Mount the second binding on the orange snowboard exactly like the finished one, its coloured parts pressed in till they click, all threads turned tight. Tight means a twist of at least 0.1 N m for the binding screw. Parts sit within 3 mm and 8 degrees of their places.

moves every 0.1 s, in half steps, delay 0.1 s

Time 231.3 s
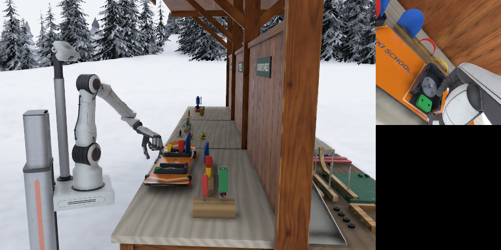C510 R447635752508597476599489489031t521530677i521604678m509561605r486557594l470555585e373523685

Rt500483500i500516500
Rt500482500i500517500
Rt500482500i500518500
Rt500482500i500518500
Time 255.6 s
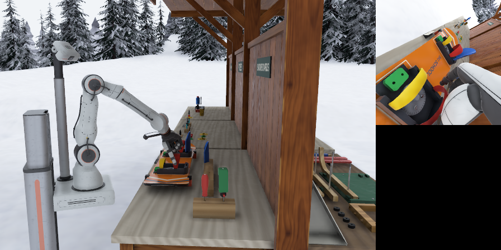C510 R481639747538592495505503600092t521489676i522644678m509562605r486557593l470557583e379523680

Rl500499502
hold
R498496498t500503500i500495500l501499501
R492478500t500509500i500490500
R484454503500502500500t500512500i500487500
R492436510501512504500t500512500i500488500
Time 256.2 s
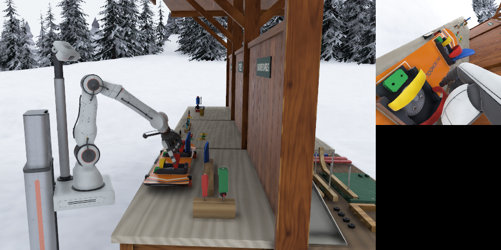C510 R479634748538592495505503600078t522498677i522633678m509562605r486557594l470556584e376523679

R506432517502522510500t500512500i500487500
R522438526503530516500t500512500i500487500
R533448530503534516500t500512500i500487500
R540456537505534515500t500511500i500488500
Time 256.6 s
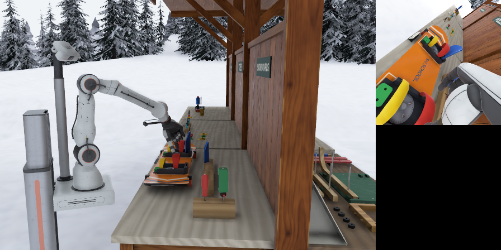C510 R483621753528596490525503597055t522513677i522617678m509562605r486557594l470556584e376523679

R543460540507534515500t500510500i500488500
R545468542507534515500t500510500i500488500
R544472544509534512500t500509500i500488500
R546476546508534511500t500510500i500496500
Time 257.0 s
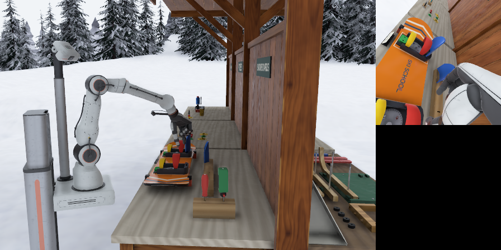C510 R491615761515598489546503589038t521523677i522604678m509562605r486557594l470556584e383524684

R548478543510534510500t500510500i499495500
R546484544512534510500t500503499i500495499
R546486546512534510500t501514497i502481496m500500497r500500497l500500498
R546488544512532508500t500503500i500499500m500500501r501500500l500500501
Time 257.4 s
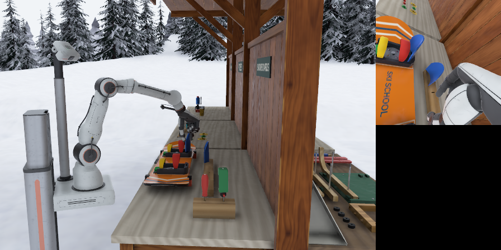C510 R501611771503600494568503574025t521533676i522597678m509562605r486557594l470556584e393527691

R548490543514532507500t501510499i501493499m500500499r500500499l500500499
R548492543516534507500t501521495i502483495m500500496r500501497l500501497
R546496544516534507500t500497501i499505501m500500501r499500501l500500501
R543498542515534505500t499491502
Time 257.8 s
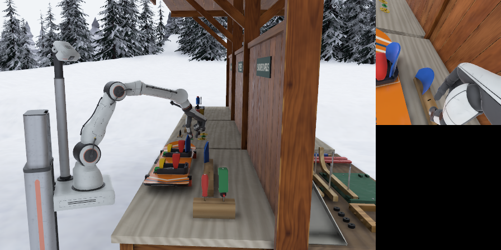C510 R512609783494600505585502552000t523551673i524580674m509562602r486557591l469556582e405534700

R545500542515534503500m500500503l500500502
R545504542515534503500m500500501l501500501
R546506544517534503500
R543510542516534501500
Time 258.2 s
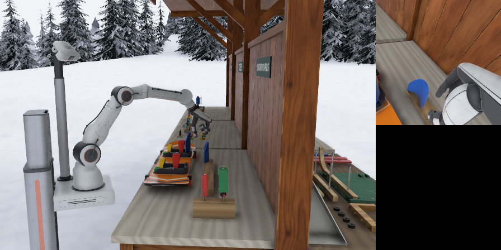C510 R521610792493598516595502531021t521536677i522597678m509562605r486557594l470556584e411539706

R541512541516534499500
R539518539516534499500
R534522536516530499500
R526522525514524497500
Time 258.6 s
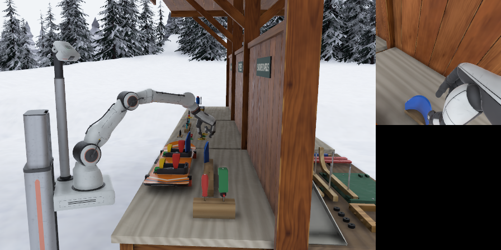C510 R531614802497596529600501507022t521536677i522597678m509562606r486557594l470556585e417547713

R517516515510518498500
R507508507
R500500500502502498500
R498498498
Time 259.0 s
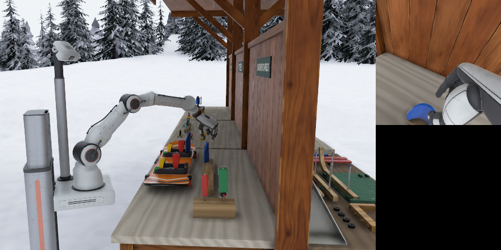C510 R534617806501594534600500496022t521536677i522597678m509562606r486557594l470555585e419551716

hold
hold
hold
R497498496
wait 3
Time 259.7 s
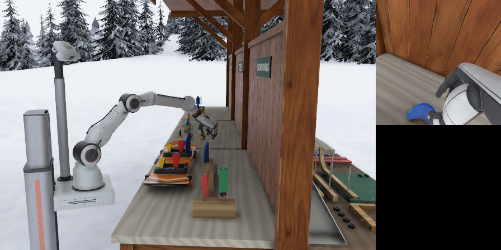C510 R534617806501594534600500496022t521536677i522597678m509562606r486557594l470555585e419550716

R496520501499504496500
R495544505501506494500
R494554511501504494500
R499548513
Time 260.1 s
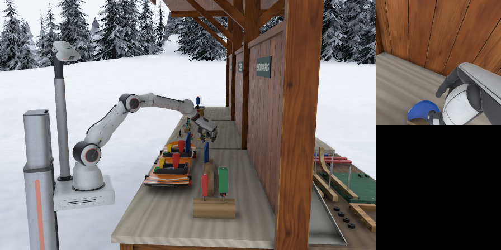C510 R534625808506594534600497493022t521536677i522597678m509562606r486557594l470555585e418551717

R500540510
R502526508
R498512502
R498502500
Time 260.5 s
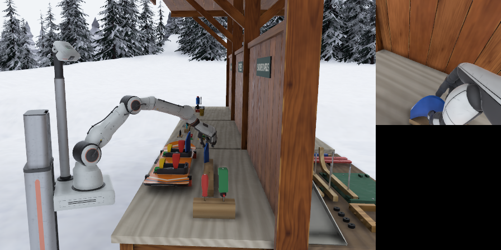C510 R534632810506594534600496493022t521536677i522597678m509562606r486557594l470555585e420554719

hold
hold
Rt500503500i500498500
Rt500505500i500495500
Rt500505500
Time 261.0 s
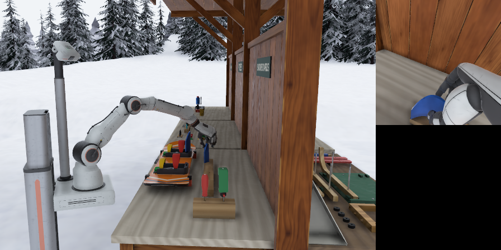C510 R534632810506594534600496493020t521537677i522596678m509562606r486557594l470555585e420554719

Rt500504500i500495500
Rt500504500i500495500
Rt500504500i500495500
Rt500504500i500495500
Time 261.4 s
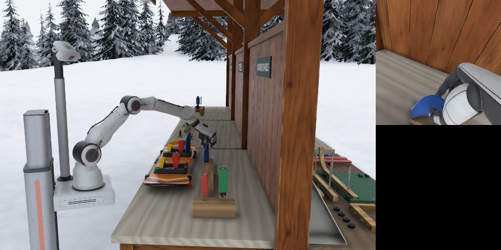C510 R534632810506594534600496493010t522544677i522589678m509561606r486557594l470555585e420554719

Rt499504500i500495500
Rt499504500i500495500
Rt500504500i501495500
Rt500504500i500494500
